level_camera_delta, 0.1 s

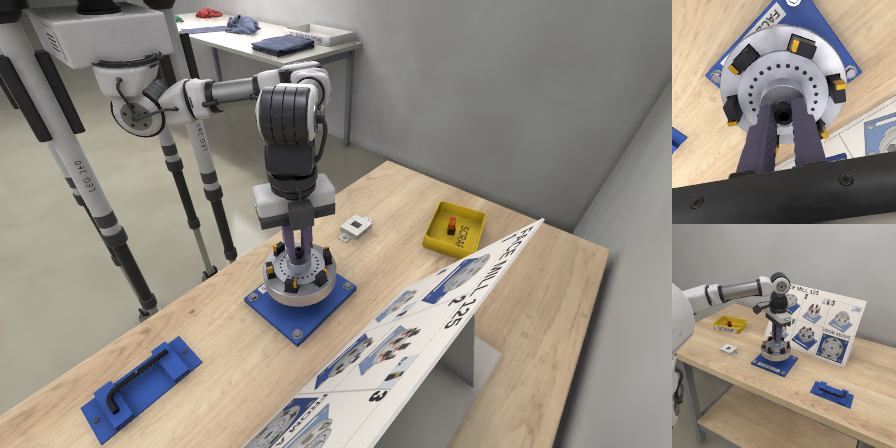R -53 384 394, 1 100 0, 94 -1 35, 15. Base. Camera 1329, 1 64 77, 100 -2 0

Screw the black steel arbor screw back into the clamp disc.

R498501500500500500515 B500500500
